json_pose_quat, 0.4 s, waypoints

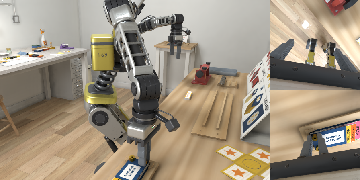R 19 -686 40, 0 0 -100, -59 -80 0, 15. L 375 150 167, 0 0 -100, 0 -100 0, 110. Base. Camera -98 -1232 435, 15 93 -33, 99 -16 1
{"right": {"position": [0.019, -0.686, 0.040], "rotation": [0.002, 0.950, -0.313, 0.001], "gripper": 0.015}, "left": {"position": [0.375, 0.150, 0.167], "rotation": [0.000, 1.000, 0.001, 0.000], "gripper": 0.110}, "base": [0.000, 0.000, 0.000]}

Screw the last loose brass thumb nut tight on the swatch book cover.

{"right": {"rotation": [0.002, 0.943, -0.332, 0.001], "gripper": 0.030}}
